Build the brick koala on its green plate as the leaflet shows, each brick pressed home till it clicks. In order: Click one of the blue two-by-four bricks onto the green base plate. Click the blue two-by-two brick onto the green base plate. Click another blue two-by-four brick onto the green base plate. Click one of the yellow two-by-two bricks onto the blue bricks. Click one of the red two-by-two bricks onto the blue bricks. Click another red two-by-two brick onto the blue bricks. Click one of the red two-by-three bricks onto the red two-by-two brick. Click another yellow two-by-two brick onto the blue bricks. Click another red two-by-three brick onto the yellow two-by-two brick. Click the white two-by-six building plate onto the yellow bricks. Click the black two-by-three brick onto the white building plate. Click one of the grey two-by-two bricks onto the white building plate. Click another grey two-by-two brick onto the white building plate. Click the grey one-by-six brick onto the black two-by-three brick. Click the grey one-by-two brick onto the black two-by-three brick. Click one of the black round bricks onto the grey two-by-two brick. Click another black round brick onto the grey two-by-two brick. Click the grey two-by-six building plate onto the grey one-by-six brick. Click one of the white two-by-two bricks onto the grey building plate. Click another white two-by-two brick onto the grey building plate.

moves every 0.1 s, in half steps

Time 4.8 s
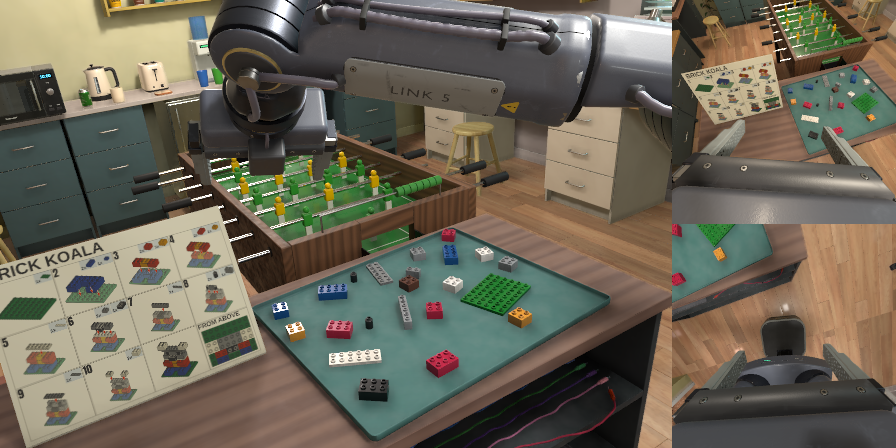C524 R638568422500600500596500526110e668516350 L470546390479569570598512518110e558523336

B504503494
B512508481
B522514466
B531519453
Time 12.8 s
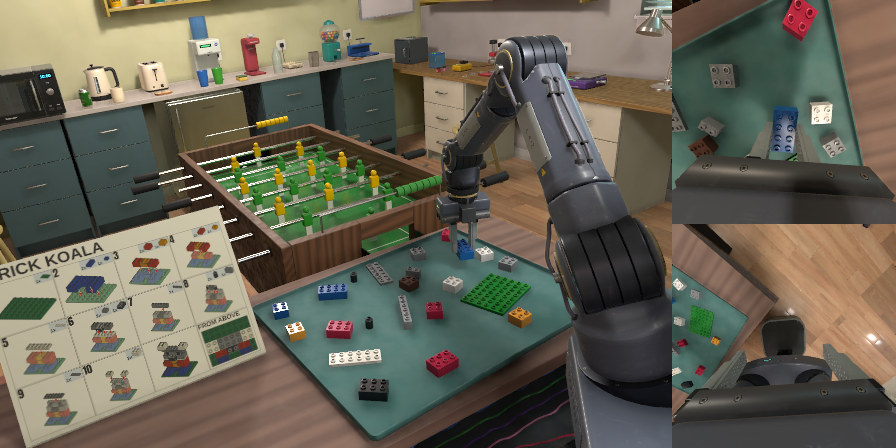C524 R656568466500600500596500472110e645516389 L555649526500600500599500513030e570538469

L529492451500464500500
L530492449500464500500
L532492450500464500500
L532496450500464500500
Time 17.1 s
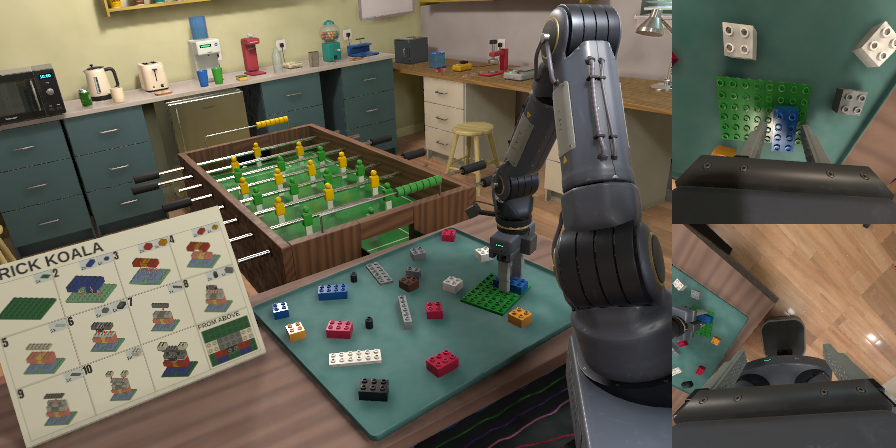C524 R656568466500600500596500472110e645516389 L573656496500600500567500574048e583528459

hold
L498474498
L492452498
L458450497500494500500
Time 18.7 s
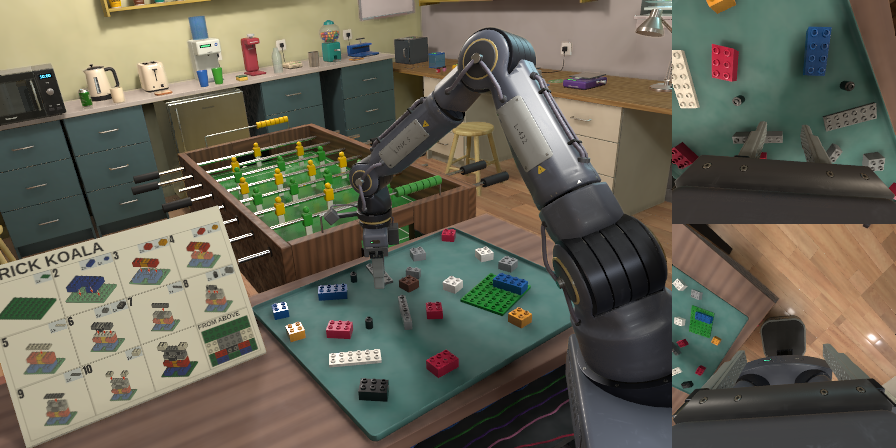C524 R656568466500600500596500472110e645516389 L501645493501600499506501600048e554535461

L385494493502464502500
L385494491500464502500
L387494494500466500500
L387498494502466500500
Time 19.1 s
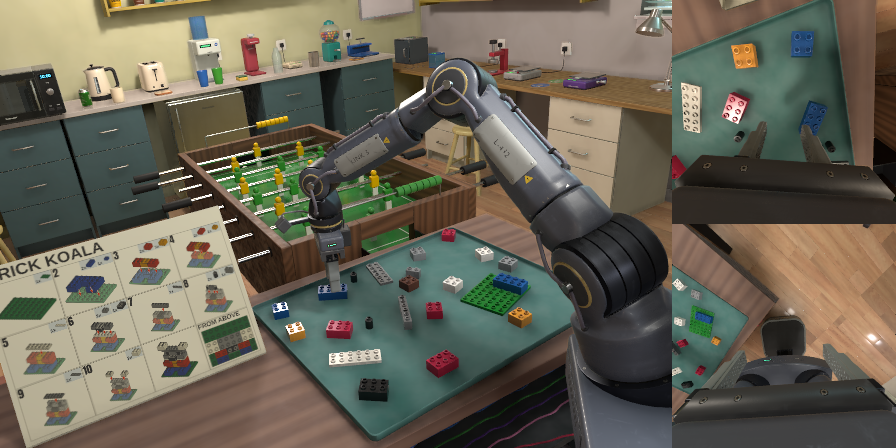C524 R656568466500600500596500472110e645516389 L476644492500600499480501598048e541545465

L387500494502466502500
L391508492500472502500
L397516494500480500500
L421518495502488500500
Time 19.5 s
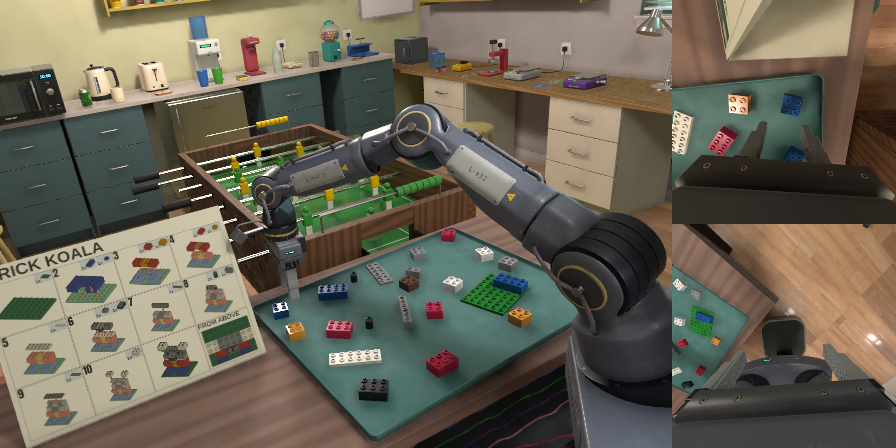C524 R656568466500600500596500472110e645516389 L454646491501600499462501593048e526562465

L446516496
L474508498
hold
hold
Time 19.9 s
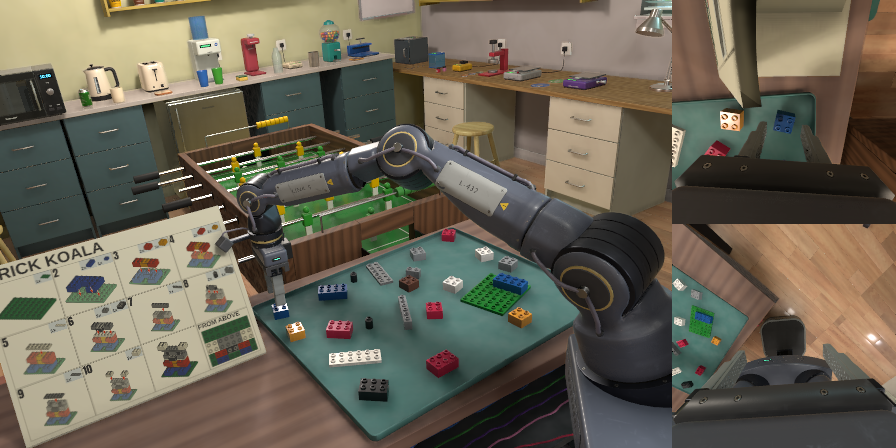C524 R656568466500600500596500472110e645516389 L449648491500600500461500592048e520569463

hold
L500508498500506500500
L500520500500514500500
L502528498500520500500
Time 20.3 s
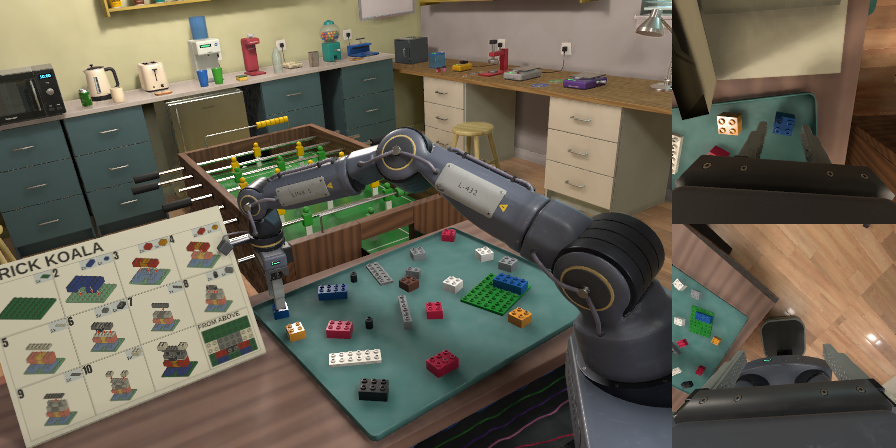C524 R656568466500600500596500472110e645516389 L449651491500600500467500594048e519571463

L502530498500520500500
L502528498500514500500e501522506
L500524498
L502512498
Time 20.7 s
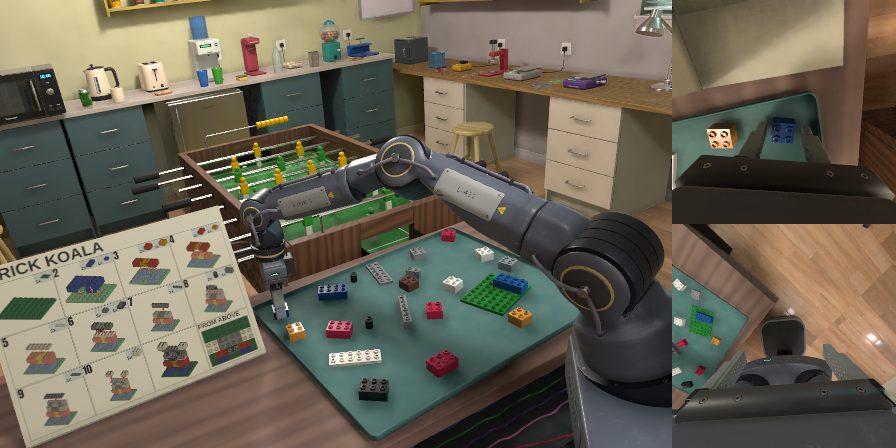C524 R656568466500600500596500472110e645516389 L449657491500600499475501597048e519574464

hold
hold
hold
L500498498502500500460
L500498498502500500460
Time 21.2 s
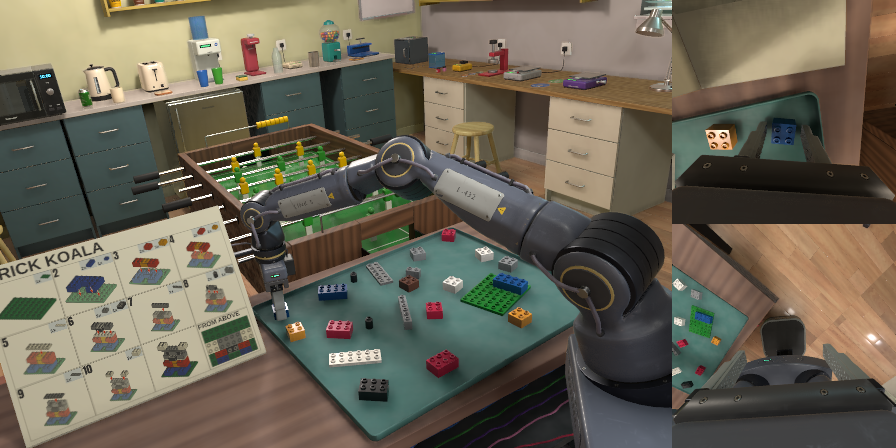C524 R656568466500600500596500472110e645516389 L449657491500600500475500597048e519574464

L501498496500500500460
hold
L502498498500500500460
L502496498500500500467
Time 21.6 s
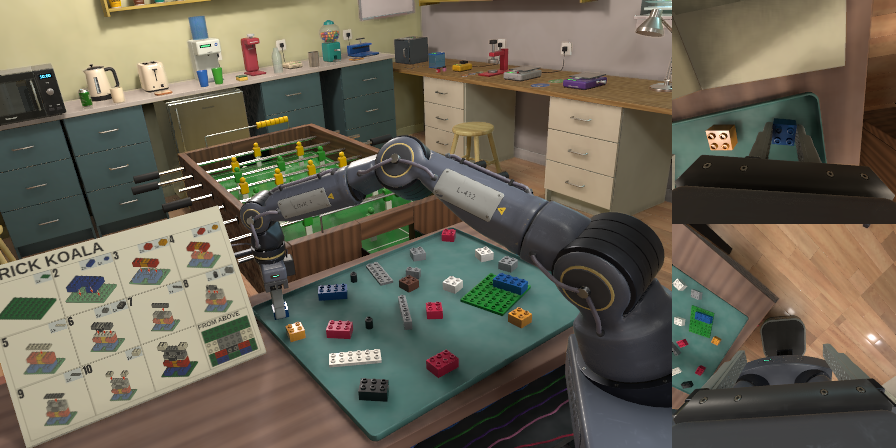C524 R656568466500600500596500472110e645516389 L449657491500600500475500597030e519574464

hold
hold
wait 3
L507474497
L517454498
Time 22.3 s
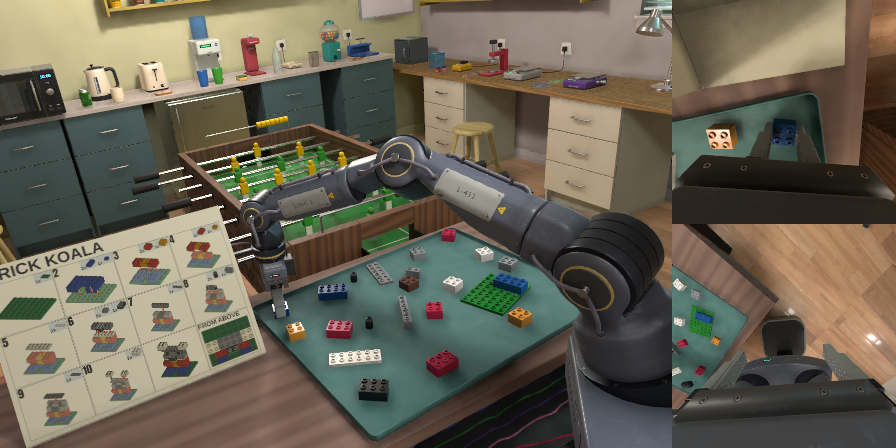C524 R656568466500600500596500472110e645516389 L449656491500600500475500597030e519573464

L553454499500496502500
L595474498500492502500
L619484499500486500500
L622488496500482500500
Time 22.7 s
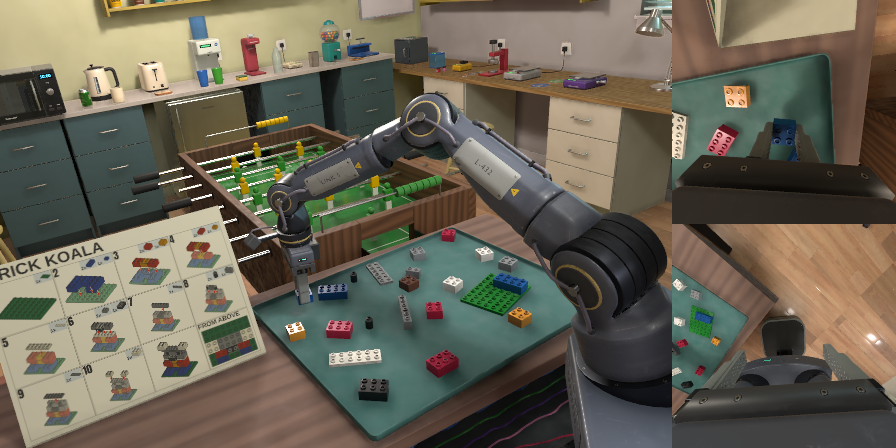C524 R656568466500600500596500472110e645516389 L466649491499600500470500595030e533556468

L615490497498480498500
L617490497498480498500e579444503
L619490499500482500500
L619490500500482500500
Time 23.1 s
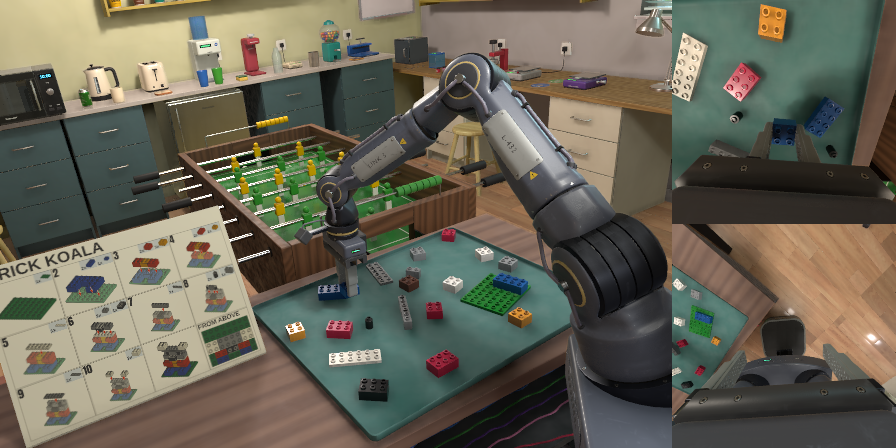C524 R656568466500600500596500472110e645516389 L490648491499600500457500590030e550543468

L617490497500480500500
L619492498500480500500
L619490498500480500500
L615490499498480500500
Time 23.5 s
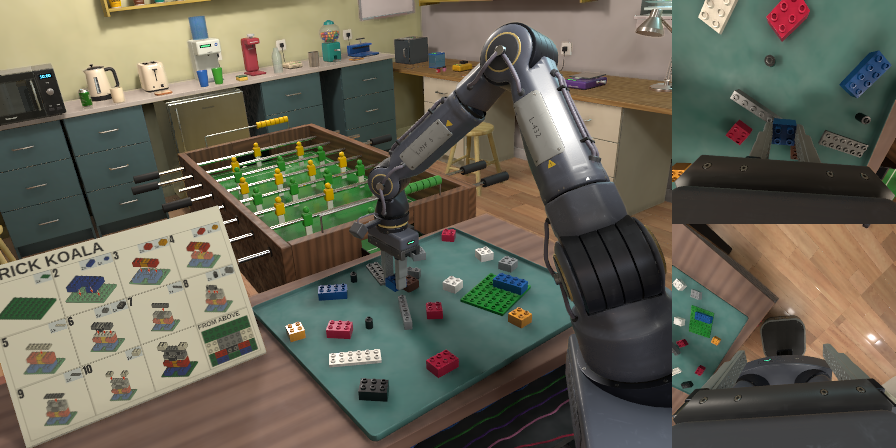C524 R656568466500600500596500472110e645516389 L515646491499600500444499583030e565534464

L617490499500480498500
L619492499500482498500e582480481
L617492499500482500500e584486480
L617496499500482500500e584490480
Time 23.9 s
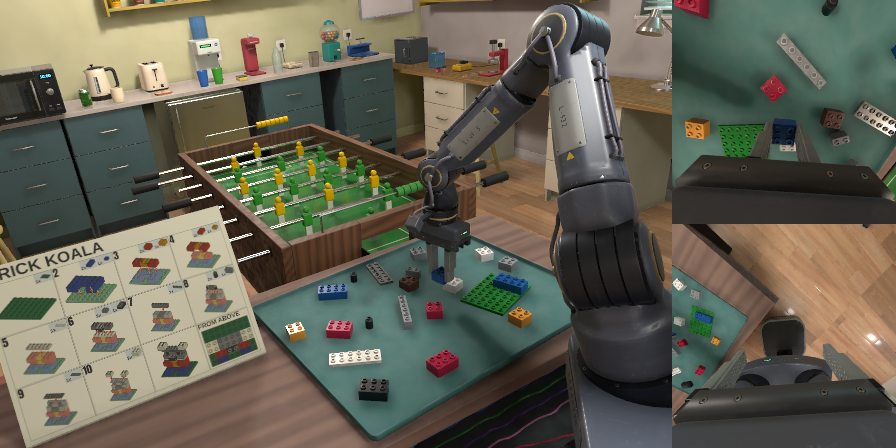C524 R656568466500600500596500472110e644516389 L539645492500600500433500574030e582529459

L613504498500484500500e576496480
L607514499500488500500
L582518498500492500500
L558516498
